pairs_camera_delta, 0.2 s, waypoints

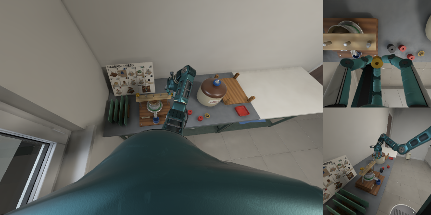R 82 -98 802, 1 50 87, 92 34 -20, 25, tips 0 -22 152, 19 11 152, -16 9 152. Base. Camera 913, 0 -50 -87

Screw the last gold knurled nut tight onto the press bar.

position x=-22 y=-30 z=+2 rotation rx=+0.0 ry=-0.7 rz=-0.2 grip=-15 thumb thumb_x=+0 thumb_y=+6 thumb_z=-2 index index_x=-6 index_y=-4 index_z=-3 middle middle_x=+7 middle_y=-4 middle_z=-4 | base forward=+0 left=+0 turn_left=+0.0
